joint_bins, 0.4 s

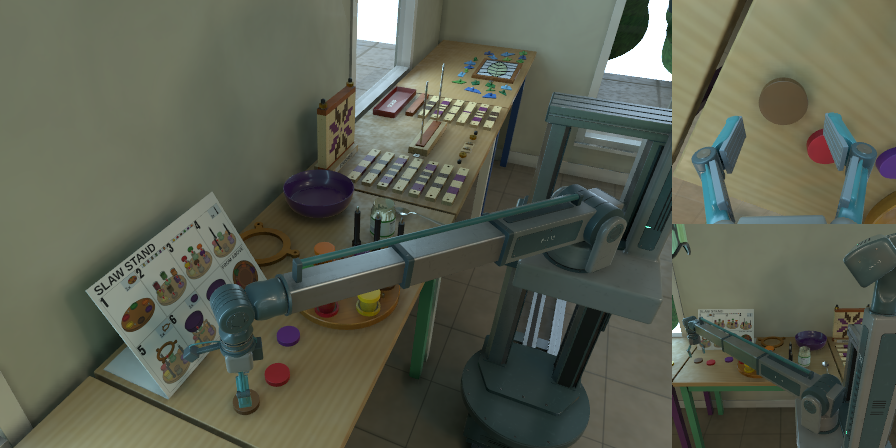R joints 39 94 243 241 0 -94 15, 784 -588 60, 0 0 -100, -81 -59 0, 74. Torso joints 530. Base. Camera 1331 -120 971, -74 -35 -58, -43 91 0

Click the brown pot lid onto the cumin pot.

128 121 127 127 128 135 128 197 128 128 128 128
